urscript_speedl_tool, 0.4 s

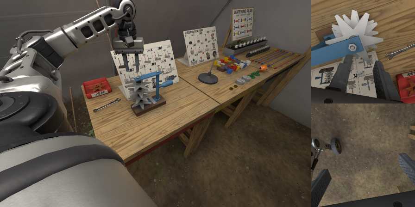R 489 208 -368, 0 100 0, 74 0 -68, 110. L -105 246 500, 0 100 0, -100 0 -2, 34. Base. Head 43 43. Camera 1299, 0 68 73, 100 0 0

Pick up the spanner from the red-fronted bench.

speedl(in_tool([0.000, 0.000, 0.000, 0.00, 0.00, 0.00]), a=5) # right
rq_move(0) # right
speedl(in_tool([-0.066, 0.104, -0.021, 0.00, 0.01, -1.84]), a=5) # left
rq_move(175) # left
set_base([0.000, 0.000, 0.000])
set_head([0.00, 0.00])
